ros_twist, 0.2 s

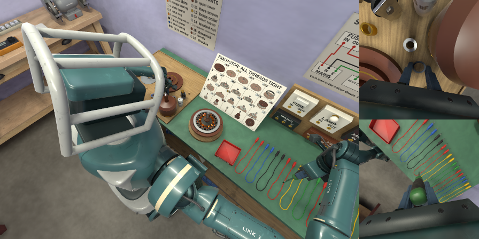R 401 -508 272, 0 0 -100, 89 -46 0, 29. L 448 302 21, 0 0 -100, -100 -1 0, 32. Base. Camera -10 -288 928, 36 37 -85, 67 -74 -3

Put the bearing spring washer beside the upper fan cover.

right_twist: {linear: {x: 0.000, y: 0.000, z: 0.000}, angular: {x: 0.00, y: 0.00, z: 0.00}}
right_gripper: {position: 0.000}
left_twist: {linear: {x: -0.001, y: 0.001, z: -0.004}, angular: {x: 0.00, y: 0.00, z: 0.00}}
left_gripper: {position: 0.022}
cmd_vel: {linear: {x: 0.000, y: 0.000}, angular: {z: 0.00}}
